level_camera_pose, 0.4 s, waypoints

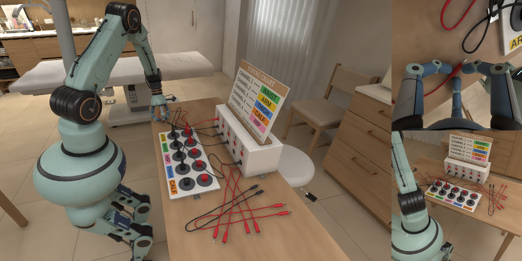R -205 604 971, 12 93 -35, -64 -20 -74, 22, tips 0 -19 133, 16 9 133, -16 10 132. Base. Camera 612, -1 57 82, 100 2 0
R449651493512593465436480426022t500500500i500500500m500500500 B500500500

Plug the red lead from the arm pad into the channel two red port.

R449653493512593465436481426020t500501499i499499499m502499499
